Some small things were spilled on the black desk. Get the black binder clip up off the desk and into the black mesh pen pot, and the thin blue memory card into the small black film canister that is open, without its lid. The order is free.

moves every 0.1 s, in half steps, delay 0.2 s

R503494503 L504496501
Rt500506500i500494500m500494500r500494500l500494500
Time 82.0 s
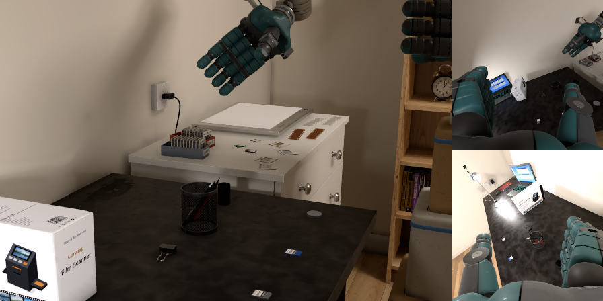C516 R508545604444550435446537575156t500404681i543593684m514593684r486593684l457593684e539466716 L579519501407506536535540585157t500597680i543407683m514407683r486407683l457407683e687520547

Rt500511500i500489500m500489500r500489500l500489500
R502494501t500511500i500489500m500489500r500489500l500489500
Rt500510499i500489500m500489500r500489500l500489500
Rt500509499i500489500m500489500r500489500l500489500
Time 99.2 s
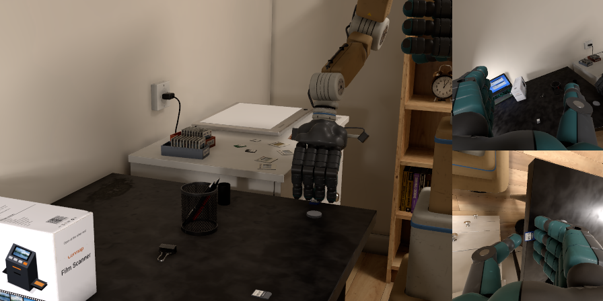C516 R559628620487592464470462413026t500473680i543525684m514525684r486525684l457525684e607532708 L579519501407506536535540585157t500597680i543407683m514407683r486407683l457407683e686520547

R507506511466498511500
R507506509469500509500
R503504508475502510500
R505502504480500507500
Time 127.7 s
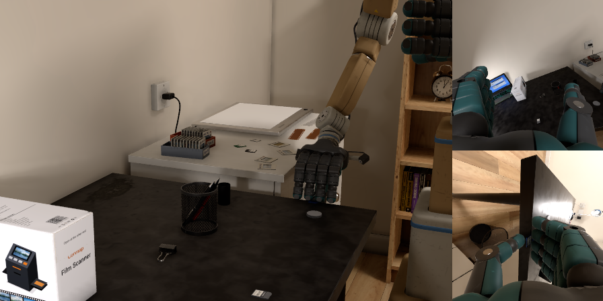C516 R559632622473556422482417447011t500481679i543518683m514518683r486518683l457518683e612530710 L579519501407506536535540585157t500597680i543407683m514407683r486407683l457407683e686520547

Rt500501500i500499500m500499500r500499500l500499500
Rt500501500i500499500m500499500r500499500l500499500
Rt500501500i500499500m500499500r500499500l500499500
Rt500502500i500498500m500498500r500498500l500498500
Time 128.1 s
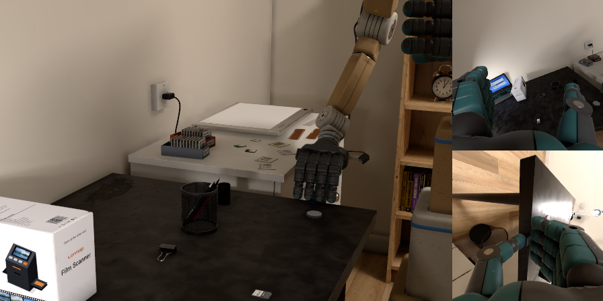C516 R559632622473556422482417447008t500483679i543517683m514517683r486517683l457517683e612530710 L579519501407506536535540585157t500597680i543407683m514407683r486407683l457407683e686520547

Rt500503499
Rt500504498i500498499m500498499r500498499l500498499
R502496501t500505498i500497499m500497499r500497499l500497499
hold
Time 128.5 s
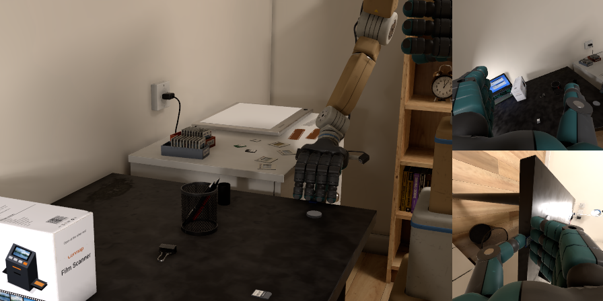C516 R559632622473556422482417447006t500484679i543516683m514516683r486516683l457516683e612530710 L579519501407506536535540585157t500597680i543407683m514407683r486407683l457407683e686520547

Rt500505499i500497499m500497499r500497499l500497499
R503496503m500497499r500497499
hold
R501496503i500497499m500496499r500496499l500497499
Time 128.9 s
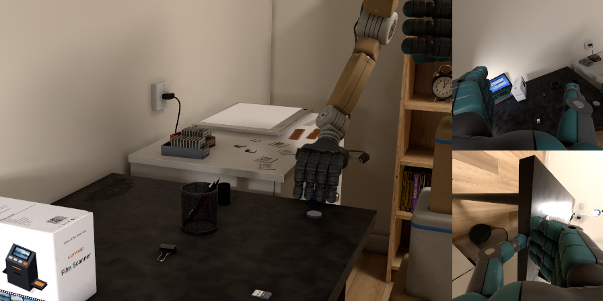C516 R559632622473556422482417447003t500487678i543516683m514516683r486516683l457516683e612530710 L579519501407506536535540585157t500597680i543407683m514407683r486407683l457407683e686520547

hold
R502496501t500503499
R502496501
R502496501t500504499
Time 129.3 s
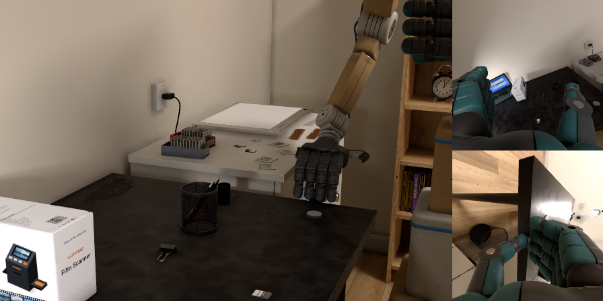C516 R559631622473556422482417447001t500488678i543514682m514514682r486514682l457514682e612530710 L579519501407506536535540585157t500597680i543407683m514407683r486407683l457407683e686520547

R502494501
Ri500497500l500497500
hold
Rm500497500r500497500
